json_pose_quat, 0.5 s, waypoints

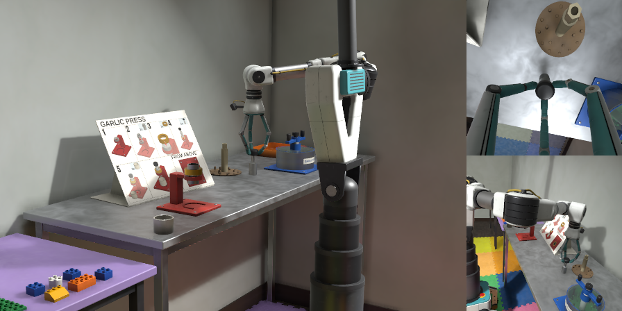R 530 -412 101, -1 0 -100, -29 -96 0, 33, tips 0 -22 199, 21 13 199, -19 11 200. Base. Camera -744 1829 551, 51 -84 -18, -85 -52 1
{"arm": {"position": [0.530, -0.412, 0.101], "rotation": [0.001, -0.989, 0.146, 0.003], "gripper": 0.033, "thumb": [0.000, -0.022, 0.199], "index": [0.021, 0.013, 0.199], "middle": [-0.019, 0.011, 0.200]}, "base": [0.000, 0.000, 0.000]}

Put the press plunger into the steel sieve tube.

{"arm": {"position": [0.502, -0.235, 0.171], "rotation": [0.016, -0.999, -0.045, -0.014], "gripper": 0.018, "thumb": [0.000, -0.009, 0.195], "index": [0.003, 0.001, 0.193], "middle": [-0.001, 0.001, 0.193]}}
